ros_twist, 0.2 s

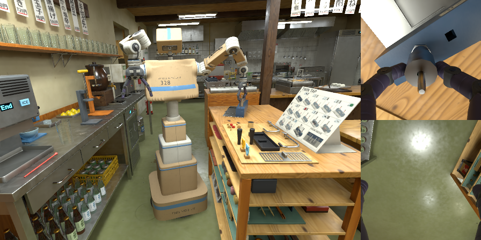R 489 -283 1140, 0 0 -100, 0 100 0, 126, tips 0 -74 146, 0 74 147. L 160 554 985, -1 0 -100, -37 93 0, 31, tips 0 24 145, 0 -23 146. Base. Camera 1482 -296 1296, -93 23 -30, 25 97 -4

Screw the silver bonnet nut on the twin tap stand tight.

right_twist: {linear: {x: 0.000, y: 0.000, z: 0.000}, angular: {x: 0.00, y: 0.00, z: 0.00}}
right_gripper: {position: 0.126}
right_thumb: {thumb_x: 0.000, thumb_y: 0.000, thumb_z: 0.000}
right_index: {index_x: 0.000, index_y: 0.000, index_z: 0.000}
left_twist: {linear: {x: -0.001, y: -0.001, z: -0.002}, angular: {x: -0.01, y: 0.00, z: -2.02}}
left_gripper: {position: 0.016}
left_thumb: {thumb_x: 0.000, thumb_y: 0.000, thumb_z: 0.000}
left_index: {index_x: 0.000, index_y: 0.000, index_z: 0.000}
cmd_vel: {linear: {x: 0.000, y: 0.000}, angular: {z: 0.00}}
